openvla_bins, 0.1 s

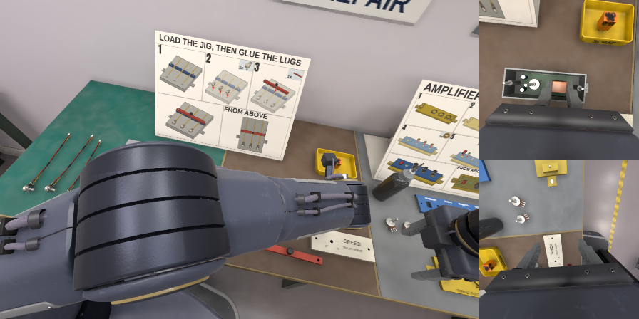R 362 193 454, -8 55 83, -19 81 -56, 76. L 177 108 583, 1 16 99, 98 19 -4, 27. Base. Camera 575, 8 -56 -83

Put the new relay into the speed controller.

128 128 128 128 128 128 175 128 129 129 128 128 128 0 128 128 128
